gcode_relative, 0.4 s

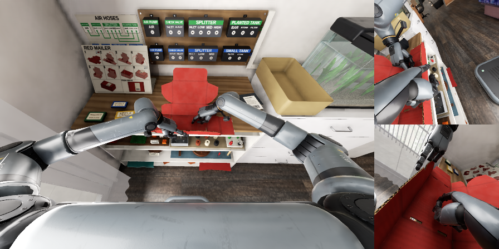R 564 -98 811, 0 1 -100, 19 98 1, 0, tips 35 77 95, 30 110 120, 6 40 65, -13 38 59. L 442 101 850, -5 21 -98, -23 95 22, 0, tips 34 -82 88, 34 -145 94, 6 -40 65, -13 -37 59. Base. Head 0 55. Camera 118 0 1423, 58 0 -82, 0 -100 0

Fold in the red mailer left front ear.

T2 G91 G1 X10.4 Y82.5 Z-17.5 A-0.3 B-0.1 C-4.3 S0.0
T2 M100 (index) 0.1 2.9 4.3
T2 M100 (middle) 0.0 -1.0 -0.1
